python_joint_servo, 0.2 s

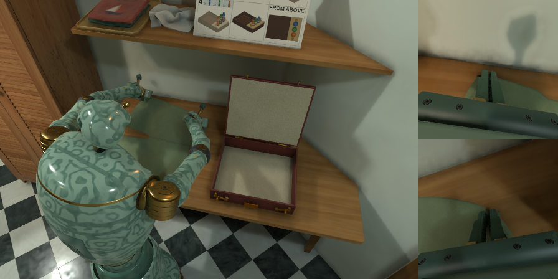R joints 80 -2 -86 41 51 -48 -118, 745 9 23, 69 17 -70, 23 -97 -1, 9. L joints 83 34 -89 45 65 -41 -125, 770 399 29, 68 17 -72, 23 -97 -1, 3. Torso joints 254. Base. Camera -253 -600 1184, 58 32 -75, 50 -87 1
right.servo_j([1.401, -0.035, -1.503, 0.719, 0.899, -0.838, -2.057])
right.gripper.move(0.009)
left.servo_j([1.451, 0.588, -1.553, 0.779, 1.139, -0.715, -2.187])
left.gripper.move(0.003)
torso.move(0.254)
base.move(0.000, 0.000, 0.000)

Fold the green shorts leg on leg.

right.servo_j([1.412, -0.013, -1.495, 0.770, 0.906, -0.877, -2.035])
right.gripper.move(0.005)
left.servo_j([1.474, 0.631, -1.548, 0.864, 1.135, -0.771, -2.144])
left.gripper.move(0.000)
base.move(0.000, 0.000, -0.001)
